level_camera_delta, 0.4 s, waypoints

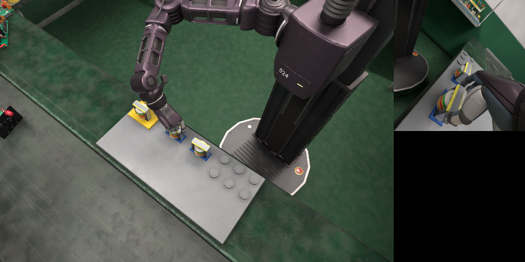R -80 793 454, -2 100 -1, 77 0 -64, 39, tips 14 3 104, 15 73 106, 5 37 53, -8 36 47, -19 35 42. Base. Camera 1617, 0 87 48, 100 0 0

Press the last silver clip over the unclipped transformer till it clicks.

R501500500500500500512t500489499i500510500m500499502r500500501l500500501 B500500500
